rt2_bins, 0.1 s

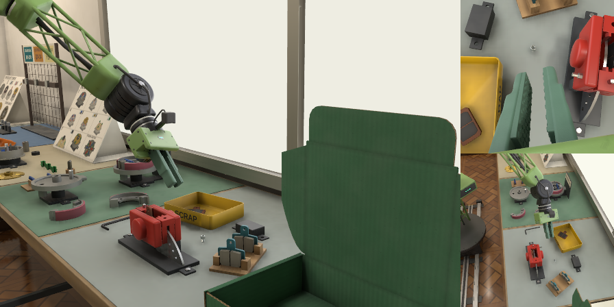R 1020 38 109, 54 -39 -74, -35 -91 23, 15. Base. Camera 1286 -922 395, -15 97 -21, 99 15 -2

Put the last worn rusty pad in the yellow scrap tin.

0 125 108 131 137 125 113 226 128 128 128
